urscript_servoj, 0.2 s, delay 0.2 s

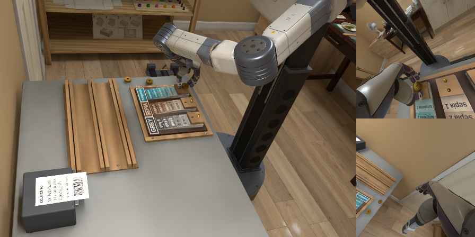R joints 92 41 -79 120 -118 92 -105, 520 -114 358, 0 0 -100, 100 0 0, 96, tips 15 -12 123, 21 106 124, 4 106 125, -13 107 122, -28 104 102. L joints 64 28 -95 91 103 -81 -105, 379 79 49, 0 0 -100, 96 29 0, 31, tips 15 -24 124, 24 -70 126, 6 -70 125, -10 -41 64, -22 -40 58. Torso joints 804. Camera 799 936 731, -33 -67 -67, -94 29 17
servoj([1.6143, 0.7226, -1.3759, 2.0918, -2.0624, 1.6014, -1.8246]) # right
rq_move(0) # right
set_thumb([0.015, -0.012, 0.123]) # right
set_index([0.021, 0.106, 0.124]) # right
set_middle([0.004, 0.106, 0.125]) # right
set_ring([-0.013, 0.107, 0.122]) # right
set_little([-0.028, 0.104, 0.102]) # right
servoj([1.1124, 0.4893, -1.6509, 1.5818, 1.7953, -1.4170, -1.8244]) # left
rq_move(172) # left
set_thumb([0.015, -0.024, 0.124]) # left
set_index([0.024, -0.070, 0.126]) # left
set_middle([0.006, -0.070, 0.125]) # left
set_ring([-0.010, -0.041, 0.064]) # left
set_little([-0.022, -0.040, 0.058]) # left
set_torso([0.804])

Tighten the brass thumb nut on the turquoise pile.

servoj([1.6158, 0.7229, -1.3750, 2.0912, -2.0607, 1.6024, -1.8257]) # right
servoj([1.0283, 0.7560, -1.6149, 1.8384, 1.6379, -0.8778, -1.0575]) # left
set_ring([-0.010, -0.040, 0.066]) # left
set_little([-0.022, -0.039, 0.060]) # left
